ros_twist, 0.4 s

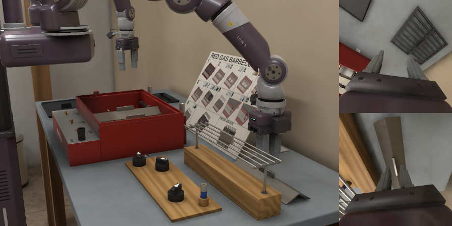R 481 -497 64, -1 0 -100, 100 0 -1, 26. L 397 381 183, 1 0 -100, 88 47 0, 64. Base. Camera -99 -1240 439, 38 89 -27, 92 -39 -2

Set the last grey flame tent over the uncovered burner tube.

right_twist: {linear: {x: -0.003, y: -0.002, z: -0.062}, angular: {x: 0.00, y: 0.00, z: 0.00}}
right_gripper: {position: 0.026}
left_twist: {linear: {x: 0.000, y: 0.000, z: 0.000}, angular: {x: 0.00, y: 0.00, z: 0.00}}
left_gripper: {position: 0.064}
cmd_vel: {linear: {x: 0.000, y: 0.000}, angular: {z: 0.000}}
